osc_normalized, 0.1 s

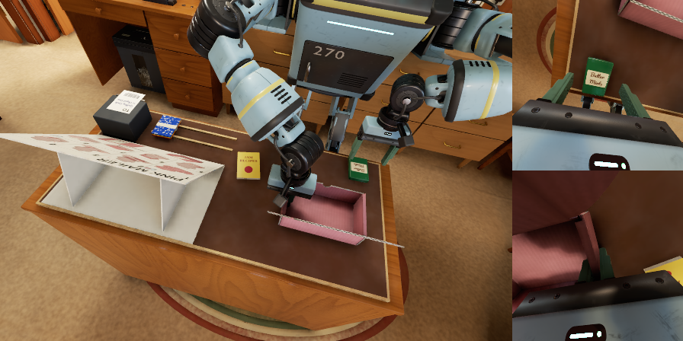R 544 -78 32, 1 0 -100, 0 -100 0, 9. L 362 132 89, 13 0 -99, 6 -100 0, 84. Base. Camera 894 -115 625, -58 -9 -81, -25 97 7

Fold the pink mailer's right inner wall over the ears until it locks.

[0.017, -0.039, -0.010, 0.000, 0.000, 0.000, 0.87, 0.000, 0.000, 0.000, 0.002, 0.009, 0.002, -0.53, 0.000, 0.000, 0.000]
